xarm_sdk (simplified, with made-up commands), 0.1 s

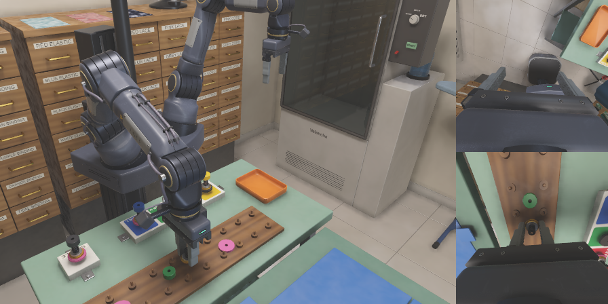R 561 -415 42, 0 0 -100, -97 26 0, 30. L 443 213 259, 0 0 -100, 0 -100 0, 110. Base. Camera 928 -832 624, -46 73 -50, 84 54 1
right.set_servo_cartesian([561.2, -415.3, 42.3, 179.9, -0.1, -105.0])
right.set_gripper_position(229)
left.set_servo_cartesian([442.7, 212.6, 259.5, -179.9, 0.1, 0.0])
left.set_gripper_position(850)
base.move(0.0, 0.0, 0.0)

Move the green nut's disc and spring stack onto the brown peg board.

right.set_servo_cartesian([562.2, -415.3, 40.6, 180.0, -0.1, -105.0])
right.set_gripper_position(155)
left.set_servo_cartesian([442.8, 212.6, 259.4, -179.9, 0.1, 0.0])
